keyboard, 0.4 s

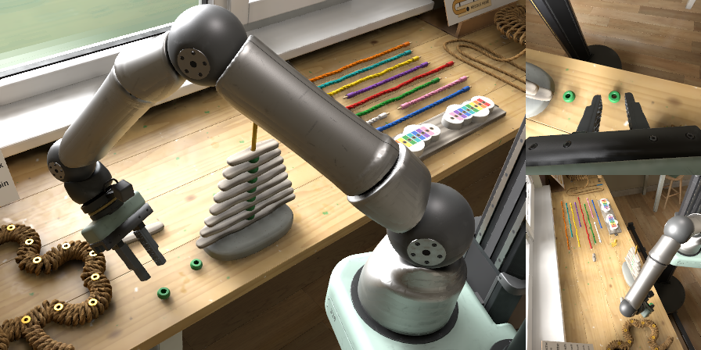R -141 796 674, 58 73 -36, -52 0 -85, 32. Base. Camera 1617, 4 65 76, 100 -7 0

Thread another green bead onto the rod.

> d13 f27 s8
